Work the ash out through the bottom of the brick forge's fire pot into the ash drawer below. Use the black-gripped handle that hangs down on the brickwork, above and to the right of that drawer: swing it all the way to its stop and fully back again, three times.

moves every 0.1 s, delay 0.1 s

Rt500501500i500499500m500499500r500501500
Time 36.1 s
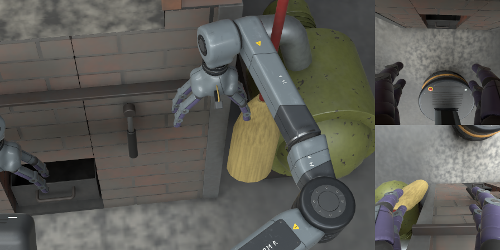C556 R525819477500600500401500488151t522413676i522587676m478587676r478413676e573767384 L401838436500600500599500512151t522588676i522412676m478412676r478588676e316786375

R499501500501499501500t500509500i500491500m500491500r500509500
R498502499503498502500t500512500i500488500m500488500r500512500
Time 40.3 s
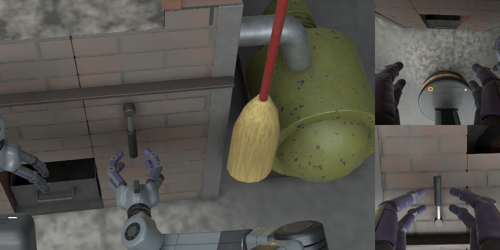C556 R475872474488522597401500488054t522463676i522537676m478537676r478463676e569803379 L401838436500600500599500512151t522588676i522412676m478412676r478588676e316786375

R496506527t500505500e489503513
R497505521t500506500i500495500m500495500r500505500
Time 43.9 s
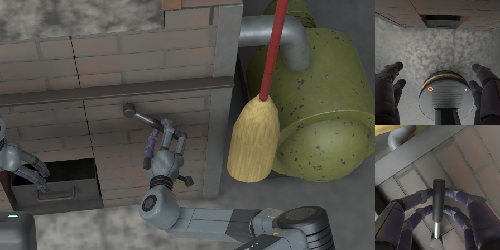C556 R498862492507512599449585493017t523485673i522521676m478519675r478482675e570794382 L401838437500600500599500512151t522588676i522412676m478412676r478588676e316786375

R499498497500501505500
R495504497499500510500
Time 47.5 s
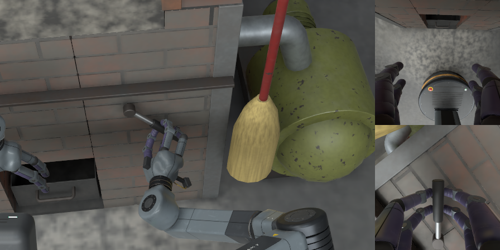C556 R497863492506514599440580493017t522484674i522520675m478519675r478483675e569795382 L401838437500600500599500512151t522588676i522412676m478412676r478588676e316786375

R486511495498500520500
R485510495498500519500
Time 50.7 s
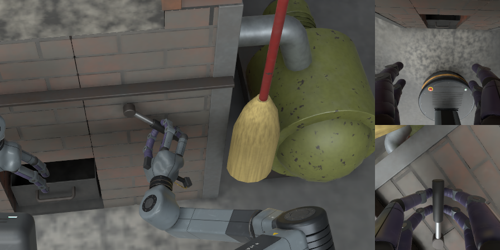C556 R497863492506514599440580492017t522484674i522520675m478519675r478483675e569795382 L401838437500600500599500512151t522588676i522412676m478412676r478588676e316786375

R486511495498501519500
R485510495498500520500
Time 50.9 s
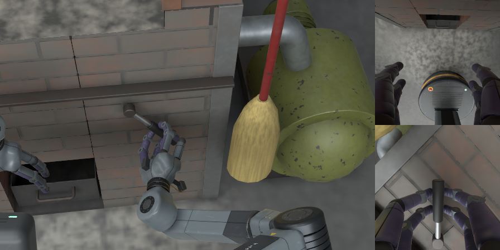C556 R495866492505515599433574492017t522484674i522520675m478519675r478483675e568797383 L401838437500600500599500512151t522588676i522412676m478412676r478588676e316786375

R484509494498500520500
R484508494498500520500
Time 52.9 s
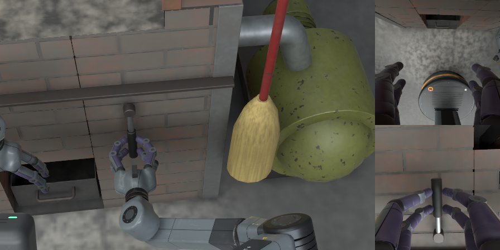C556 R473874484489523597401499488022t522480674i522521676m478521676r478480675e564805384 L401838436500600500599500512151t522588676i522412676m478412676r478588676e316786375

R505491460t500482501i500518500m500517500r500482500
R505490458t500483501i500517500m500517500r500482500
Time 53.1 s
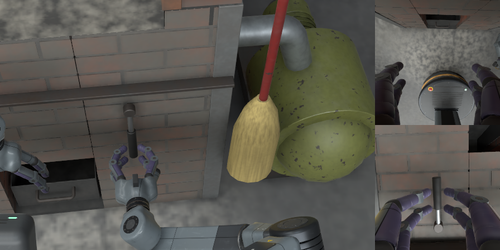C556 R474872476488523597401499488033t522474674i522526676m478526676r478475675e567803381 L401838436500600500599500512151t522588676i522412676m478412676r478588676e316786375

R504491465t500489501m500512500r500488500
R502494476t500495501i500505500
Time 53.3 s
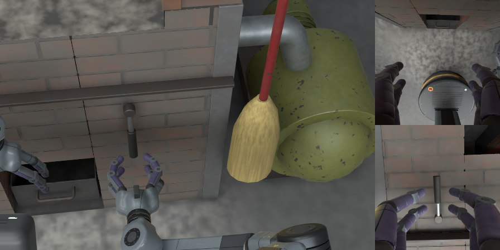C556 R475870467488523597401499488056t522462675i522538676m478537676r478463675e570802377 L401838436500600500599500512151t522588676i522412676m478412676r478588676e316786375

R501498487r500498501
R501499495
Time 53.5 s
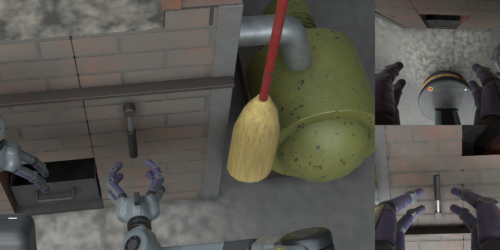C556 R476869462489523597401499488061t522460676i522540676m478540676r478460675e572801374 L401838436500600500599500512151t522588676i522412676m478412676r478588676e316786375

hold
R500500500
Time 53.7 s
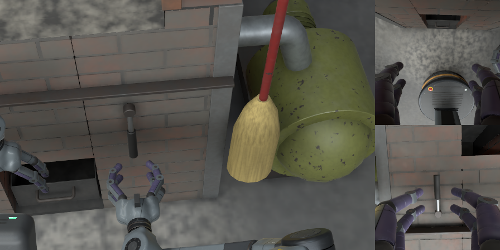C556 R476869462489523597401499489062t522459676i522540676m478540676r478460676e573801374 L401838436500600500599500512151t522588676i522412676m478412676r478588676e316786375

hold
hold
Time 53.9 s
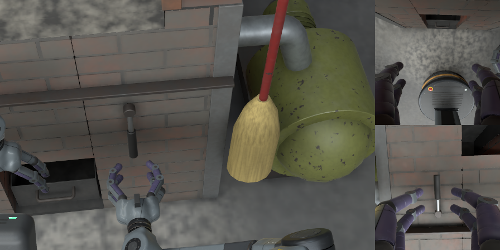C556 R476869462489523597401499489062t522459676i522540676m478540676r478460676e573801374 L401838436500600500599500512151t522588676i522412676m478412676r478588676e316786375

hold
hold
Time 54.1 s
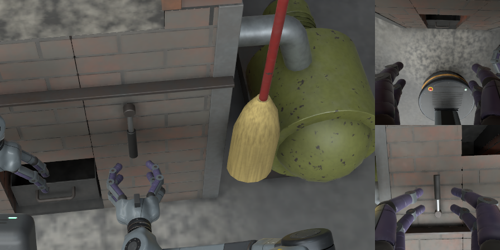C556 R476869462489523597401499489062t522459676i522540676m478540676r478460676e572801374 L401838436500600500599500512151t522588676i522412676m478412676r478588676e316786375

hold
hold
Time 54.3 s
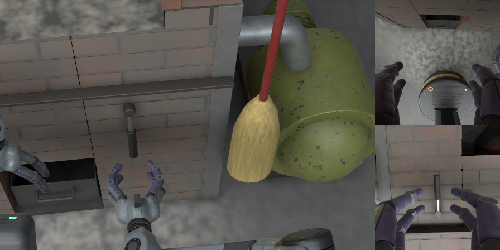C556 R476869462489523597401499489062t522459676i522540676m478540676r478460676e572801374 L401838436500600500599500512151t522588676i522412676m478412676r478588676e316786375

done
